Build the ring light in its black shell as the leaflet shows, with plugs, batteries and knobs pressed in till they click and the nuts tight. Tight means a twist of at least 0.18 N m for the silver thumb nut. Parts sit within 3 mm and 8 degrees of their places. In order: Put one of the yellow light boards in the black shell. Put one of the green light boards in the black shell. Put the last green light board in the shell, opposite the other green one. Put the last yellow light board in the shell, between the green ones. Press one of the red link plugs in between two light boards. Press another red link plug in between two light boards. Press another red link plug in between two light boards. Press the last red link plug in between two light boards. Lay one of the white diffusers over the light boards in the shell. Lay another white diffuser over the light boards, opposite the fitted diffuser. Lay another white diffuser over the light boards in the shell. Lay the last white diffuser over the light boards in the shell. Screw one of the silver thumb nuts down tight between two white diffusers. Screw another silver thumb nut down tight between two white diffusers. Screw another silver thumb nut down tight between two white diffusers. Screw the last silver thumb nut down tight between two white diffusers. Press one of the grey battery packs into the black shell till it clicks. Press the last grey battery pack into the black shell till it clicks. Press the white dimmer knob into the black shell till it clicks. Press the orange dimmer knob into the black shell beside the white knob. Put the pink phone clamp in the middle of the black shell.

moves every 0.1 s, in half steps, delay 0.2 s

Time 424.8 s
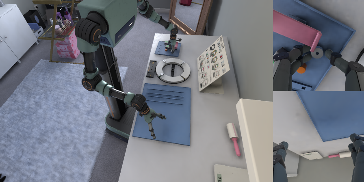C550 R513743376549583474547500588126t500425646i512574647m488574647e414683427 L566770598500600500508500400025t500522646i512480647m488479646e504661594

Lt500499500i500501499m500505500
Lt500496499i500503499m500502500
Lt500492497i500507497m500504498
Lt500487495i500510497m500507497
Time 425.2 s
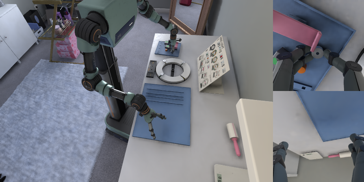C550 R513743376549583474547500588126t500425646i512574647m488574647e414683427 L566770598500600500508500400019t500519646i512483647m488483647e504661594

Lt500489495i500509497
Lt500489496i500509497m500508497
hold
Li500510497
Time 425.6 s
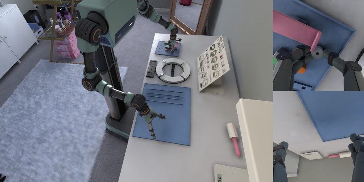C550 R513743376549583474547500588126t500425646i512574647m488574647e414683427 L566770598500600500508500400017t500517645i512484647m488483647e504661594

L498496499
L497490501t500489496
L497480501t500488495m500509497
L497460501
